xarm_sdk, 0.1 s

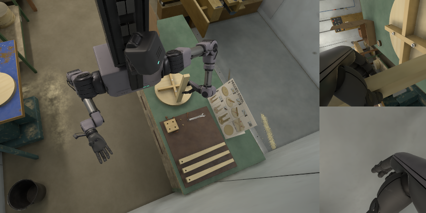R 310 -285 1429, 53 17 83, 81 18 -56, 96, tips 15 -12 123, 26 105 124, 5 106 125, -16 106 122, -40 102 103. L -15 391 1108, -11 -86 -49, 98 -17 8, 26, tips 15 -29 124, 23 -70 125, 5 -69 125, -13 -67 121, -32 -65 109. Base. Camera 562 -95 2409, -36 19 -92, 35 94 5
right.set_servo_cartesian([309.7, -284.6, 1428.7, -34.1, -2.4, -75.7])
right.set_gripper_position(850)
right.move_thumb(15.1, -12.1, 123.1)
right.move_index(25.9, 105.4, 124.4)
right.move_middle(5.0, 106.3, 125.3)
right.move_ring(-16.1, 106.2, 121.7)
right.move_little(-39.7, 102.0, 103.2)
left.set_servo_cartesian([-15.0, 391.0, 1107.7, 171.0, 60.3, 72.1])
left.set_gripper_position(228)
left.move_thumb(15.2, -28.8, 124.1)
left.move_index(22.6, -70.4, 125.1)
left.move_middle(5.0, -68.8, 125.1)
left.move_ring(-12.6, -67.0, 121.3)
left.move_little(-31.9, -65.2, 109.2)
base.move(0.0, 0.0, 0.0)

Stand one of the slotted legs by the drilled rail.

right.move_thumb(15.0, -12.0, 123.1)
right.move_ring(-16.1, 106.2, 121.8)
left.set_servo_cartesian([-16.2, 391.4, 1096.7, 170.9, 60.3, 72.6])
left.set_gripper_position(96)
left.move_thumb(17.6, -62.8, 109.1)
left.move_index(21.6, -51.5, 119.2)
left.move_middle(5.0, -56.1, 120.4)
left.move_ring(-12.6, -61.5, 119.7)
left.move_little(-34.8, -64.0, 109.2)
base.move(-0.2, 0.0, 0.0)
